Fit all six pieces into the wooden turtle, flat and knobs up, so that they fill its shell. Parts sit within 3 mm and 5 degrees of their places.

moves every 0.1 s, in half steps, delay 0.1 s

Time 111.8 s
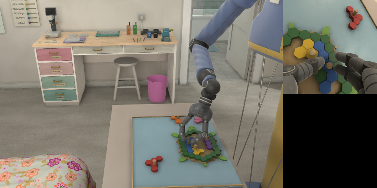C526 R551693531460584464412476541022t500477677i515521678m485522678e585627683

R488464486500510500500
R474458474499518502500
R455466455501530502500e474528434
R441480440503540503500e440524409
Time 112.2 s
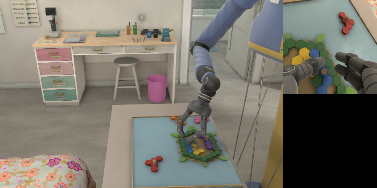C526 R545686526455584469418476552022t500477677i515521678m485522678e584631675

R433490436503544505500e412510396
R440496442503542505500e406496397
R441500445503542503500e409490393
R431500438503546505500e420492378
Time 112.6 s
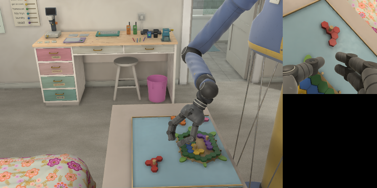C526 R529685513446583488441473576022t500477677i515521678m485522678e565632653

R428506428503550503500e443504364
R422510425505550504500e457506358
R428514428505548504500e476508365
R445514446503538503500e486504394
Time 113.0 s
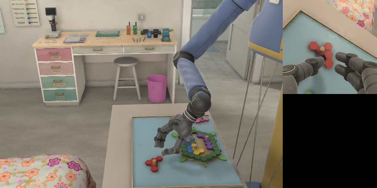C526 R513688499443582510472469591022t500477677i515521678m485522678e554632625

R465512464502526501500
R482508482500514500500
R495504494
hold
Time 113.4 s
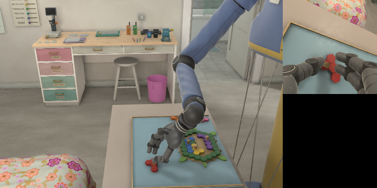C526 R509690496445582515480469593022t500477677i515521678m485522678e553632615

hold
R501498498
hold
hold
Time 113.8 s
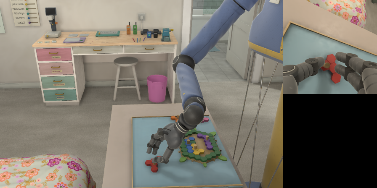C526 R509690496445582515480469593022t500477677i515521678m485522678e553632615

hold
R502504501
R502510501
R502518501
R502520499t500504500i500497500m500496500
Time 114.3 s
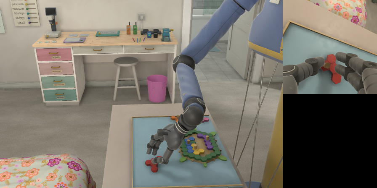C526 R509692496445582515480469593022t500477677i515521678m485522678e554633615

R502518499t500505500i500496500
R502512499t500505500m500496500
R502508501t500505500i500496500m500496500
R502504499t500505500i500496500m500496500
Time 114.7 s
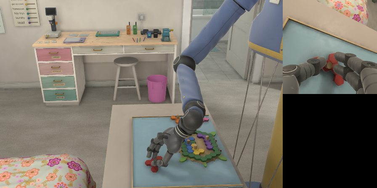C526 R509696496445582515480469593012t500483677i515517678m485517678e555633615

R502502499t500505500i500496500m500496500
R502500499t500499500i500496500m500501500
Rt500499500i500496501
Ri500496501
